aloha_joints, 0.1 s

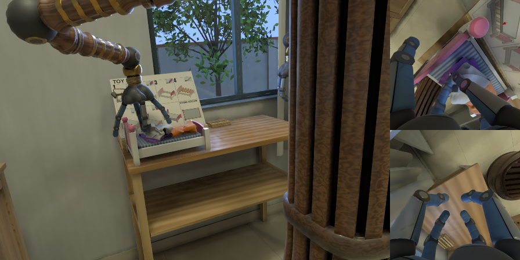R joints 67 91 -108 104 87 -72 -67, 636 -436 909, 0 0 -100, -25 97 0, 48, tips 0 -34 179, 34 0 178, 0 34 178, -34 0 178. L joints 61 84 -105 106 82 -75 -129, 639 334 886, 0 -5 -100, 100 8 0, 0, tips 0 3 181, 116 0 177, -1 -12 182, -115 0 177. Torso joints 343. Base. Camera -446 514 1144, 90 -34 -26, -37 -92 -8
[1.071, 1.472, -1.828, 1.851, 1.435, -1.314, -2.258, 0.00, 0.000, 0.003, 0.181, 0.116, 0.000, 0.177, -0.001, -0.012, 0.182, -0.115, 0.000, 0.177, 1.172, 1.595, -1.877, 1.808, 1.518, -1.264, -1.178, 0.24, 0.000, -0.034, 0.179, 0.034, 0.000, 0.178, 0.000, 0.034, 0.178, -0.034, 0.000, 0.178, 0.343, 0.000, 0.000, 0.000]

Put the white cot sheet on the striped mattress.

[1.066, 1.473, -1.825, 1.838, 1.441, -1.316, -2.293, 0.00, 0.000, -0.012, 0.172, 0.116, 0.000, 0.177, 0.000, 0.012, 0.166, -0.116, 0.000, 0.177, 1.172, 1.595, -1.877, 1.808, 1.518, -1.264, -1.178, 0.25, 0.000, -0.034, 0.179, 0.034, 0.000, 0.178, 0.000, 0.034, 0.178, -0.034, 0.000, 0.178, 0.343, 0.000, 0.000, 0.000]
